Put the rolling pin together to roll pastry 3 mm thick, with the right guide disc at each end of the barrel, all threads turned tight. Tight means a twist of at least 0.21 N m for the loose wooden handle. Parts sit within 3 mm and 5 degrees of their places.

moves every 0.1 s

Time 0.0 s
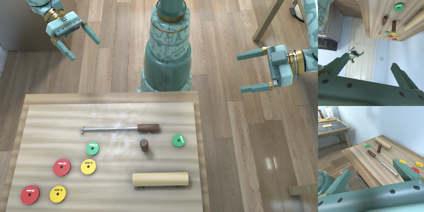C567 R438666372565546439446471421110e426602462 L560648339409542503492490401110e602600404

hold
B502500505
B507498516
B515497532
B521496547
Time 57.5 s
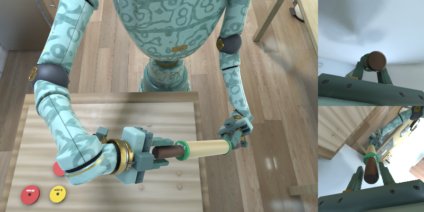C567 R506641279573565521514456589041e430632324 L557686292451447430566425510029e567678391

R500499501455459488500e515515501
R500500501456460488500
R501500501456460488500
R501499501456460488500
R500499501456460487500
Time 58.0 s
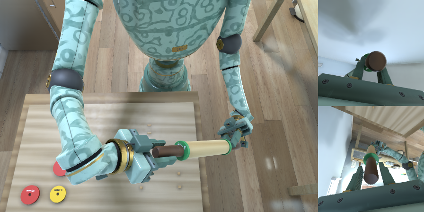C567 R506641279572566520446536576041e437639324 L557686292451447430566425510029e567678391

R500499501459462488480
R500500501473476493500
R500499501489491497500
hold
R500499500503503501500e502501500
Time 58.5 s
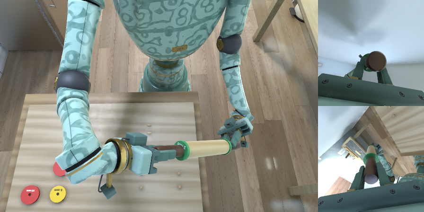C567 R506641279573566520433560544029e441642325 L557686292451447430566425510029e567678391

R501499500518516505500
R501500501534531510500
R500499501543540512500
R499499501545541513500
R500499501544541513500e487489499
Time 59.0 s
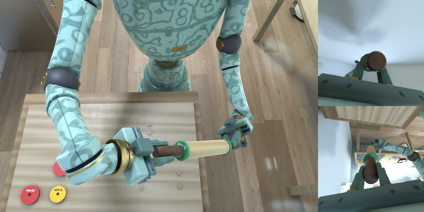C567 R507641279572566521464511593029e435637324 L557686292452447430566425510029e567678392

R500500501544541512500
R500500501544541512500
R500499501544541512500
R500499500544541513500
R500499500544541513500
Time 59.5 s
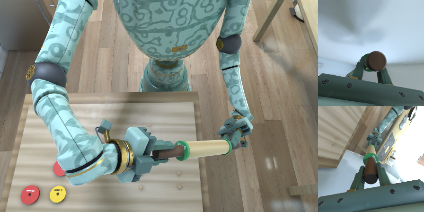C567 R507641279573566521542434562029e429630323 L557686292452448430566425510029e567678392

R500499500545541513500
R500499501545542513500
R500499501544541513500
R500499501543541512500
R500500500544541512500
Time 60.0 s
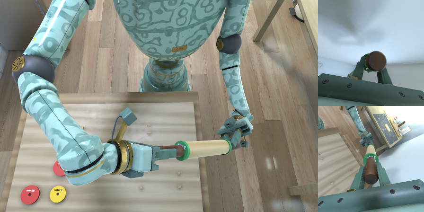C567 R507641279573565521567438459029e424623323 L557686292451448430566425510029e567678392

R500500500545541513500
R500499500544541513500
R500499501544541513500
R500499501544541513500
R500499501541539512512
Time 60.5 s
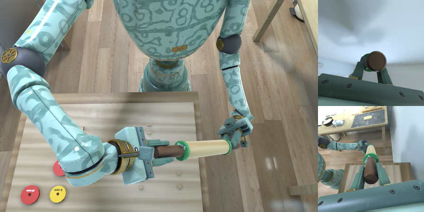C567 R507641279573566521517512402029e422615323 L557686292451448430566425510029e567678392

R500499500526525508500
R500499500510510503500
hold
hold
hold
R500500501482484495500
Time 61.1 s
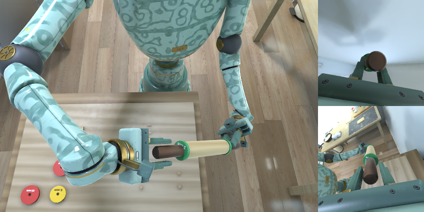C567 R507641279573566520502528404041e421613323 L557686292451447430566425510029e567678392

R500500501464467489500
R500500501455459487500
R500499501455460487500
R500499501455459487500
R500500501455459488500
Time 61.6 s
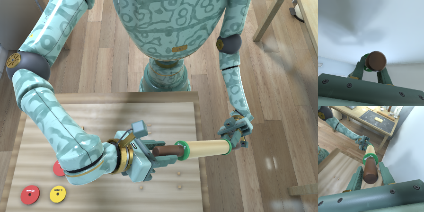C567 R507641279573565520554462425041e423620323 L557686292451447430566425510029e567678392

R500500501455460488500
R500499501455459487500
R500499501456459487500
R500500501456459488500
R500500501455460488500
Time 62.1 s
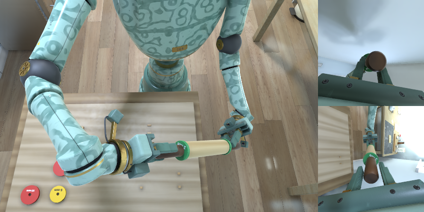C567 R507641279573565521557425533041e427628323 L557686292451447430566425510029e567678392

R501500501455460487500
R500499501455459487500
R500499501455459488500
R500499501455460488500e515514500
R501500501456460488500
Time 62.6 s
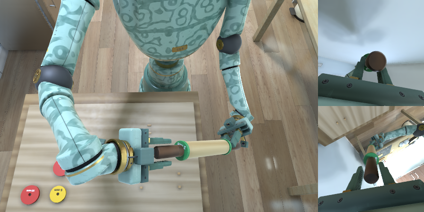C567 R506641279573566520492478597041e432635324 L557686292451447430566425510029e567678391

R501500501456459488500
R500500501458462488480
R500499501473476492500
R500499501489491497500
hold
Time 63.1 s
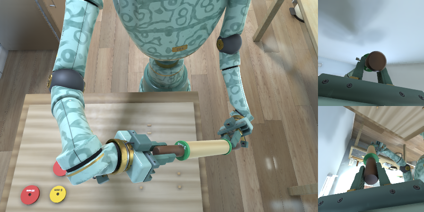C567 R507641279573566520447535577029e438639324 L557686292452447430566426510029e567678391

R500499501503503501500
R500499501518517505500
R500499501534531510490
R500499501543539512500e488489499
R500499501544541512500
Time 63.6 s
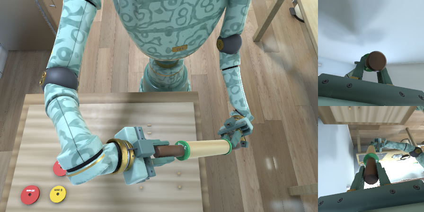C567 R507641279572566521477494597029e434636324 L557686292452447430566426510029e567678391

R500499500545541513500
R500500500545541513500
R500500501544541513500 L499498501
R499499501544541512500
R500499501544541512500
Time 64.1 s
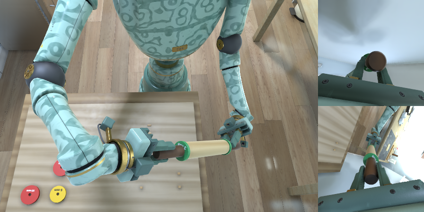C567 R507641279573565521548430552029e427629324 L557686292452448430566426510029e567678391

R500499500544541513500
R500499500544541513500
R500499500544541513500
R500499501544541513500
R500499501544541512500
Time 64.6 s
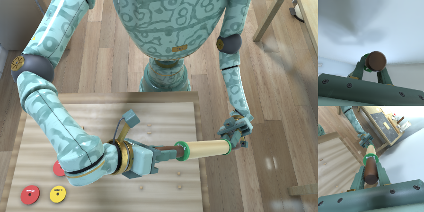C567 R507641279573566521567439459029e424621323 L557686292452448430566425510029e567678391

R500500501544542512500
R500499500544541513500
R500499500544541513500
R500499500541539512512
R500500501526525508500
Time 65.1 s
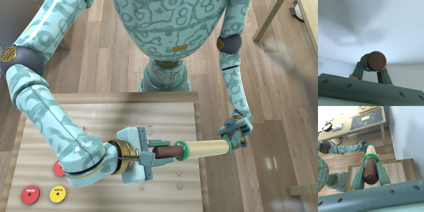C567 R507641279573566521511519402040e421614323 L557686292451448430566425510029e567678391

R500499501510510503500
hold
hold
hold
R500500501482484495500
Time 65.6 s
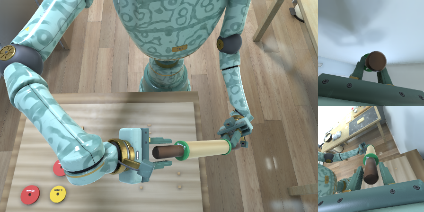C567 R507641279573566520503526403041e421613323 L557686292451447430566425510029e567678391

R500500501464468490500
R500500501456459487500
R500499501456459487500
R500499501455460487500
R500499501455460487500
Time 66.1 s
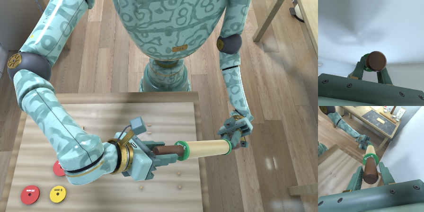C567 R507641279573565520562449440041e423620323 L557686292451447430566425510029e567678391

R500500501455459488500
R500500501455459488500
R500500501455459487500
R501499501456460487500
R500499500455460488500
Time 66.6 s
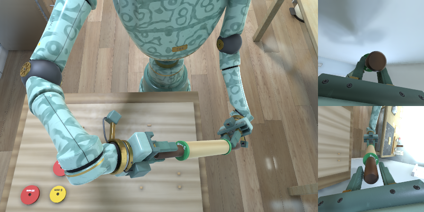C567 R507641279573565520553427543041e426628324 L557686292451447430566425510029e567678391

R500499501455459488500
R500500501456459488500
R501500501456459488500
R501499501455460487500e514516501
R500499501455460487500
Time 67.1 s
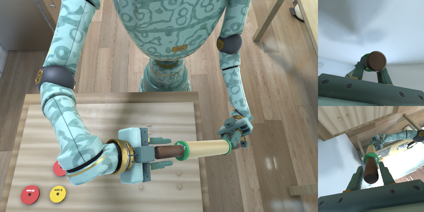C567 R507641279573565521485486598041e432635324 L557686292451447430566425510029e567678391

R500500501455460487500
R500500501458462489480
R500500501473475493500
hold
hold
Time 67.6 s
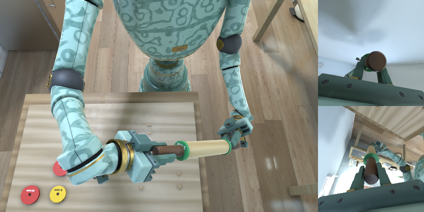C567 R507641279572566521447535577029e437639324 L557686292451447430566426510029e567678391

hold
hold
R500499501503503501500
R500499501517516505500
R500499501534531509500e491493499
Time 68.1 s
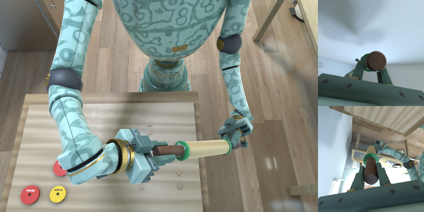C567 R507641279572566521458518589029e436638324 L557686292451447430566426510029e567678391

R500499501543539512500
R500499501544541512500
R500499501544541512500
R500499501544541513500
R500499500545541513500
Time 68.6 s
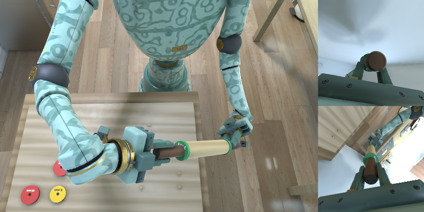C567 R507641279573566521523449583029e430632324 L557686292452447430566426510029e567678391

R500500500545541513500
R500500501544541513500
R500499501544541513500
R500499501544541512500
R500499500544541513500
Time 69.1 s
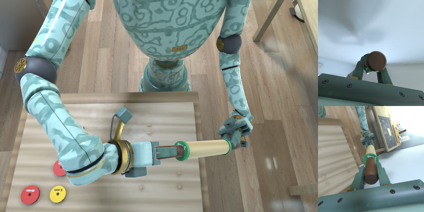C567 R507641279573565521568428489029e425624323 L557686292452448430566425510029e567678391

R500499500544541513500
R500499501544541513500
R500500501544541512500
R500499501544542512500
R500499500545542513500
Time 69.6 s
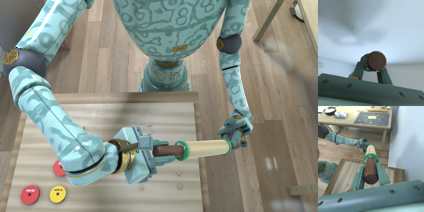C567 R507641279573565521531496405029e422617323 L557686292451447430566425510029e567678391

R500499500541538512512
R500500500526525507500
R500499501510510503500
hold
hold
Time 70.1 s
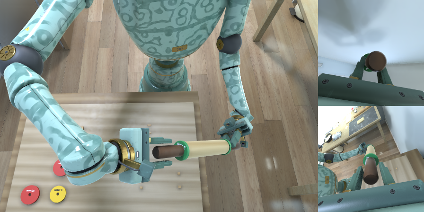C567 R507641279573566520501529404041e421613323 L556686292451447430566425510029e567678391

hold
R500500501482484495500
R500500501465468490500
R500500501457461488500
R500499500457461487500
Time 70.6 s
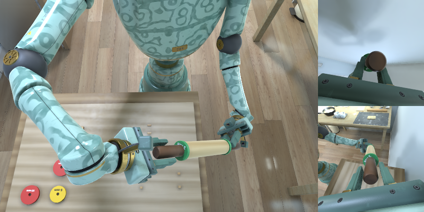C567 R507641279573566520536488408041e422617323 L557686292451447430566425510029e567678391

R500499501456460487500
R500500501456460488500
R500500501456460488500
R500499501457460488500
R500499501457460488500
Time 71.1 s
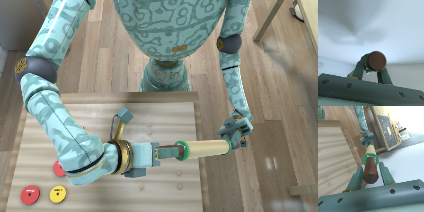C567 R507641279573565521567426496041e425624323 L557686292451447430566425510029e567678391

R500499501456461488500
R500500501456461487500
R500500501457460488500
R500500501457460488500
R501499501457461488500
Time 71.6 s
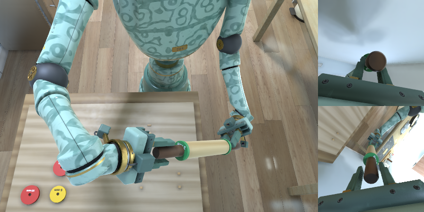C567 R507641279573565521520451585041e429631324 L557686292451447430566425510029e567678391

R501500501456461488500e513516501
R500499501456460488500
R500499501457460488500
R500499501457461488500
R500500501456461487500
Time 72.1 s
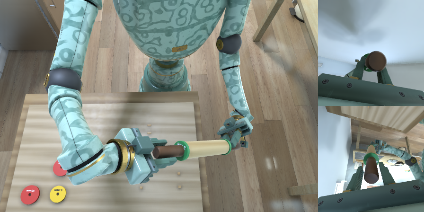C567 R507641279573566521452528583041e436638324 L557686292451447430566425510029e567678392

R500500501459463488460e517512502
R500499501474476493500
hold
R500500501498499500500
R500500501502503501500
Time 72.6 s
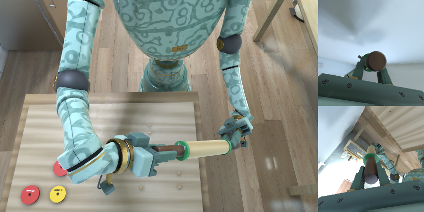C567 R507641279573566520436555554029e441641325 L557686292451447430566425510029e567678391

R500500500516515505500
R500499500532529509500
R500499501540536511500
R500499501541538512500
R500499501541538512500e488490499
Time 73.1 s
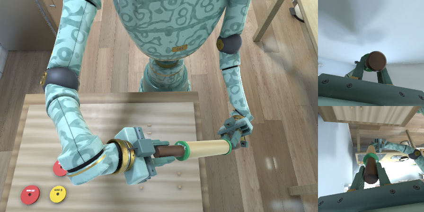C567 R507641279572566521474498596029e435637324 L557686292452447430566426510029e567678391

R500499501541538512500
R500499501541538511500
R500499501541538511500
R500499501541538511500
R500500500541537512500
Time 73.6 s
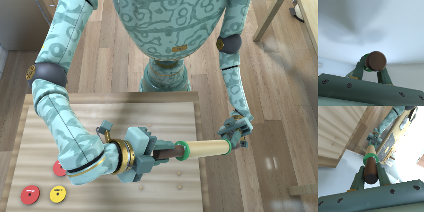C567 R507641279573565521541434564029e429631324 L557686292452447430566426510029e567678391

R500500500541538512500
R500499501541538512500
R500499501540538512500
R500499501540538512500
R500500500540538511500
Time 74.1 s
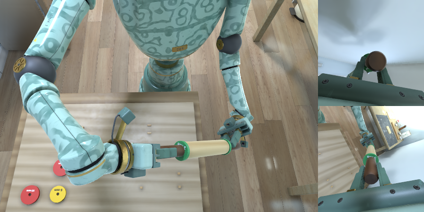C567 R507641279573566521568434470029e425623323 L557686292452447430566426510029e567678391

R500499500541538511500
R500499500541538512500
R500499501539537511500
R500499501532530509500
R500499500523522506500
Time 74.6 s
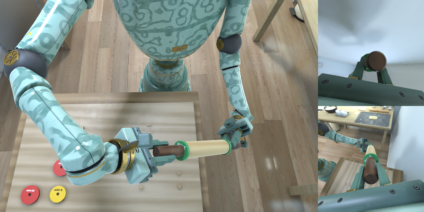C567 R507641279573566521537488408029e422617323 L557686292451448430566425510029e567678391

R500499500513512503500
R500500500504505501500
hold
hold
R500499501511511503500
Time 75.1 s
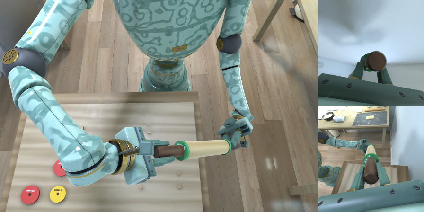C567 R507642279573565521530497405029e422616323 L557686292451448430566425510029e567678391

R500499501522521506500
R500499500524523507500
R500499500520519506500
R500499500512512504500 L500498501498499501500
R500500501505506501500 L500498501
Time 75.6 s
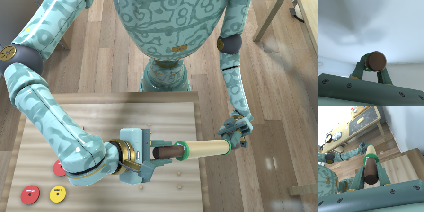C567 R507642279572566521500531405029e422613323 L556686292451447431566425510029e568678391

hold
R500499501500501500500 L500498500499498501500
hold
hold
R500500500503504501500
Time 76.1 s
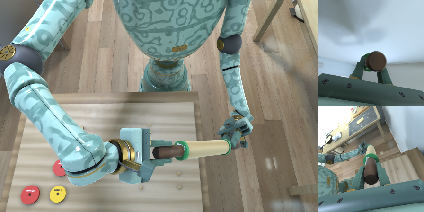C567 R507641279573566521499531405029e421613323 L556686292451447431566425511029e568678391

R500500500506506502500
R500499500508508502500
R500499501507508502500
R500499501505505501500
R500499501502503501500
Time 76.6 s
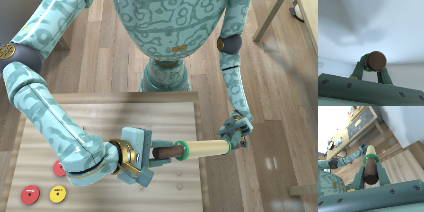C567 R507641279573565521489541409029e421612323 L556686292451447430566425511029e568678391

hold
L500498501
R500500500500501500540
R500500500500501500540
R500500500500500500526
